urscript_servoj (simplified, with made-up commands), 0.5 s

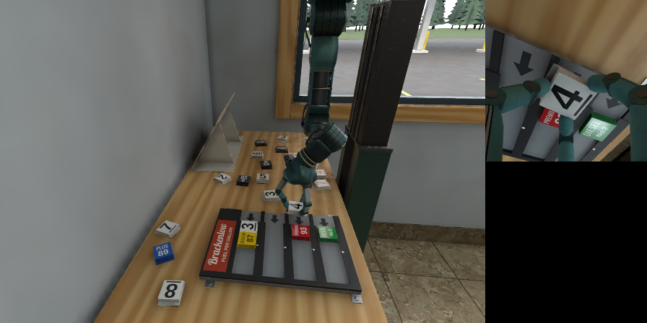R joints -91 1 108 -43 -107 -96, 151 300 68, 2 4 -100, -99 11 -1, 50, tips 0 -29 151, 31 18 152, -30 18 152. Torso joints 812. Base. Camera 227 975 573, 12 -88 -47, -99 -13 -1
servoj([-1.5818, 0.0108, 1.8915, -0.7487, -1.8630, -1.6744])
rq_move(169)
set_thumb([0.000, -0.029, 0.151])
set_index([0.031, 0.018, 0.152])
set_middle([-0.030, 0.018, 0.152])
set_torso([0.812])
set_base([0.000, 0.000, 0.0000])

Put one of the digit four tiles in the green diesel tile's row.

servoj([-1.6124, -0.0170, 1.9200, -0.7296, -1.8377, -1.7540])
rq_move(194)
set_thumb([0.000, -0.021, 0.148])
set_index([0.014, 0.011, 0.147])
set_middle([-0.013, 0.011, 0.147])
